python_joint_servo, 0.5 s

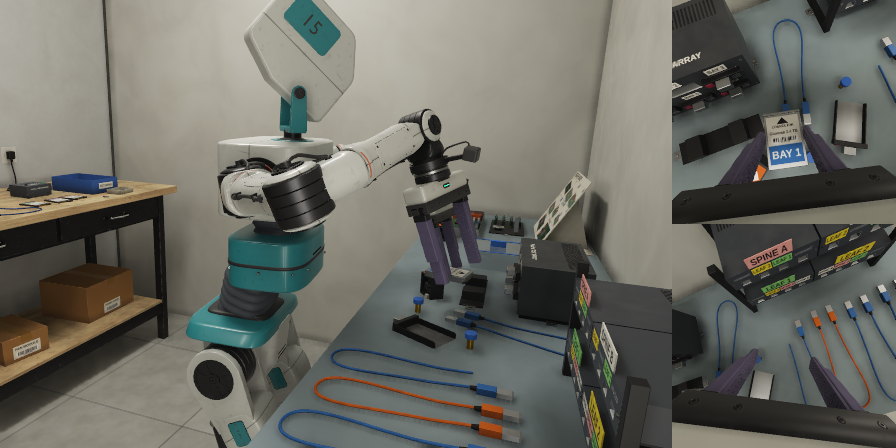R joints 101 56 -77 117 -92 98 95, 467 -241 209, 34 -1 -94, -54 -82 -19, 94. L joints 108 32 -103 116 84 -73 -114, 460 71 115, 32 -10 -94, -33 -94 -1, 69. Torso joints 356. Base. Camera 438 -1158 478, -21 95 -22, 97 22 4
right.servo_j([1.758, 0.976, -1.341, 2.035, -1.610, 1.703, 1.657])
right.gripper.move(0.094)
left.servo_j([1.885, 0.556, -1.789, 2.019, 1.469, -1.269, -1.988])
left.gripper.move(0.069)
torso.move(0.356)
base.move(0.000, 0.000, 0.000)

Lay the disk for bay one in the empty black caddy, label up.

right.servo_j([1.757, 0.977, -1.341, 2.036, -1.610, 1.702, 1.658])
left.servo_j([1.870, 0.283, -1.726, 2.038, 1.471, -1.250, -1.915])
left.gripper.move(0.059)
